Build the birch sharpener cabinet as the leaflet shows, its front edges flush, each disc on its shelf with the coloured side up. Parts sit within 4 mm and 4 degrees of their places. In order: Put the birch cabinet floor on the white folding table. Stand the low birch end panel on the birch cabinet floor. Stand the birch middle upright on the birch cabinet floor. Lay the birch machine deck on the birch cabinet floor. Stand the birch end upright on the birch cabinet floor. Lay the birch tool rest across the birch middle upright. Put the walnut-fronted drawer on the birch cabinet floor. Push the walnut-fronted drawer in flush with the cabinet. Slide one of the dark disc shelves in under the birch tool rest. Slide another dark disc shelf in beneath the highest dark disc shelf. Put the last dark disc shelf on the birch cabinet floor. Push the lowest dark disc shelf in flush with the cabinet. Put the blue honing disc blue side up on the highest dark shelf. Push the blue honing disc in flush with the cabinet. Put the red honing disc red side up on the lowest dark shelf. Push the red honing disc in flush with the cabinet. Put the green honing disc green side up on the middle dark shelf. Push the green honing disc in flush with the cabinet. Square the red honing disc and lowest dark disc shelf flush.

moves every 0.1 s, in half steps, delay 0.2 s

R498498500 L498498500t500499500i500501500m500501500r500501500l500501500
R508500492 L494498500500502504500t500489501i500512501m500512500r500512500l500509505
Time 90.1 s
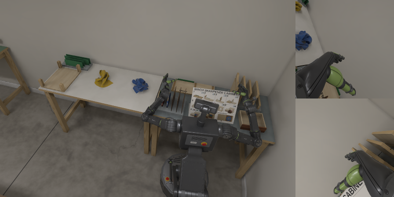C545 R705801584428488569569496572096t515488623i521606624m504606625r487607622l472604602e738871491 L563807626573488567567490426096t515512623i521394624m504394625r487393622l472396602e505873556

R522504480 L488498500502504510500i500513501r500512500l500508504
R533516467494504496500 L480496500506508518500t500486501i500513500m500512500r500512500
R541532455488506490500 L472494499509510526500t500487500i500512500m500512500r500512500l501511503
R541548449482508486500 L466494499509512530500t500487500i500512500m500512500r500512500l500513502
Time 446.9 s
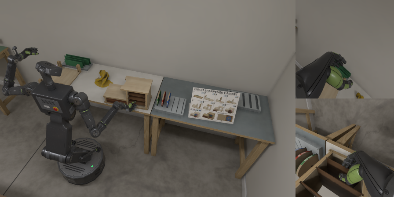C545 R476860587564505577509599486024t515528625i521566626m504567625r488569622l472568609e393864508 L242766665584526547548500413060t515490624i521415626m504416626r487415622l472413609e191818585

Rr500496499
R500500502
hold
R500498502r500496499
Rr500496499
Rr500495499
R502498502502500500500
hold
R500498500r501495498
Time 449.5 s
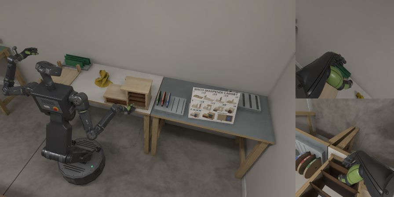C545 R474856575564504577509599487043t515518626i522579628m504574627r488559617l473565609e388861499 L242766665585526547548500413060t515490624i521415626m504416626r487415622l472413609e191818585

Ri501510498r501498471l501493468
Rr500500488l500501482
Rr500499495l500501495
Rm500501500r500500498l501500498
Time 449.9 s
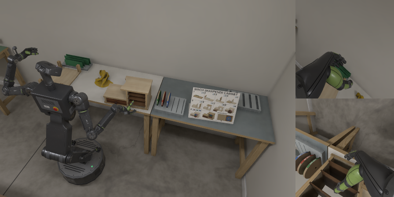C545 R474856575564504577509599487096t515488623i524606624m506605626r490541569l479538565e388861499 L242766665585526547548500413060t515490624i521415626m504416626r487415622l472413609e191818585

Rl500500498 B499497501
Rl500500498 B496492502
B493487503
Rl500500499 B491482504
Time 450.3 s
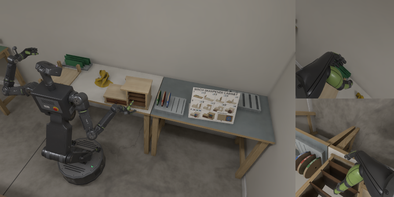C545 R474856575564504577510599487096t515487623i524604625m506606625r490540566l479539561e389861498 L242766665584526547549500413060t515490624i521415626m504416626r487415622l472413609e192818584

B488476505
B485471506
R502500498 B483466507
B482462508
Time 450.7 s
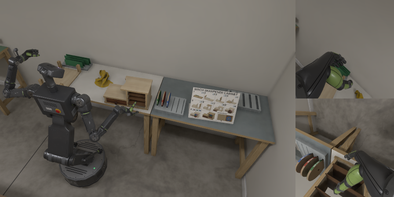C545 R481856571563504578510599487096t515487623i524604625m506606626r490541566l478539560e395861494 L248766657584526548550500413060t515490624i521415626m504416626r487415622l472413609e197817578

B479458509
B477454510
B475450511
B474447511
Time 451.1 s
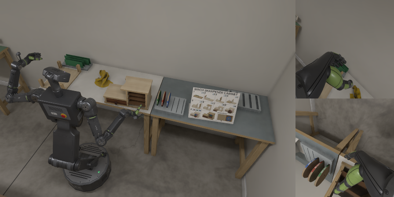C545 R495856562561504579510599487096t515487623i524604625m506606625r490541566l478539560e410861484 L259766643583526550552500415060t515490624i521415626m504416626r487415622l472413609e210817563

B472444512
B471441512
B470439513
B470438513
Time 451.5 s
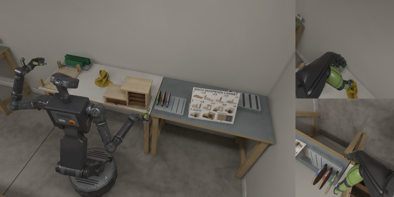C545 R517856549558504582510599488096t515487623i524604625m506606625r490541566l478539560e438861466 L278766620580526554555500417060t515490624i521415626m504416626r487415622l472413609e235817536

B469436514
B468435514
B468435514
B468435514
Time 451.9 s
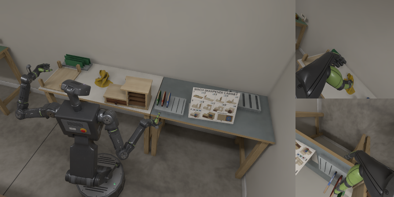C545 R537856539555504584511599488096t515487623i524604625m506606625r490541566l478539560e457861454 L296766601578526556558500419060t515490624i521415626m504416626r487415622l472413609e252818518

B468435514
B469436514
B470438513
B470440513
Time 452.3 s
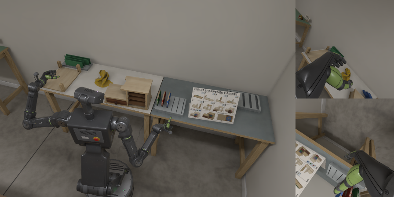C545 R561856527551504586511599489096t515487623i524604625m506606626r490541566l478539560e485861440 L318766578576526560562500421060t515490624i521415626m504416626r487415622l472413609e277818494

B471442512
B473444512
B475448511
B476452511
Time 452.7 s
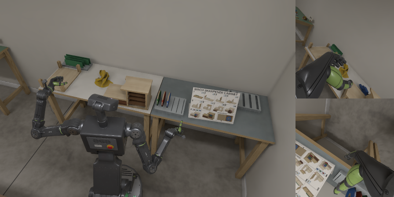C545 R583856517547504588512599489096t515487623i524604625m506606626r490541566l478539560e512861427 L339766559574526563565500424060t515490624i521415626m504416626r487415622l472413609e302818473

B478456510
B480459509
B482463507
B484468507
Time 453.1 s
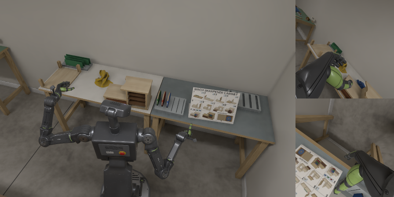C545 R604857510544504590512599490096t515487623i524604625m506606625r490541566l478539560e538861416 L357766543571526565568500426060t515490624i521415626m504416626r487415622l472413609e326818454

B486473506
B489479505
B492484503
B495489502
